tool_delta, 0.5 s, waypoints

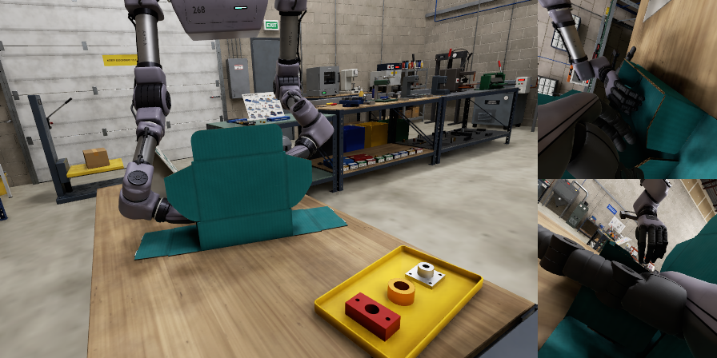R -176 381 734, 46 89 3, 88 -46 11, 59, tips 123 11 37, 24 86 125, 5 84 124, -14 85 122, -36 86 110. L 29 290 774, -2 83 -56, 99 11 13, 30, tips 14 -24 124, 22 -69 126, 5 -68 125, -12 -66 121, -32 -66 110. Base. Camera 378, -2 30 95, 100 7 0

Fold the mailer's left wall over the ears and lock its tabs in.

R504498507501502501498t501501501i500500500m500497501r500501500l500500500 L494529469495528498507t501503500i500496500m500495500r499493500l499493499 B500500500
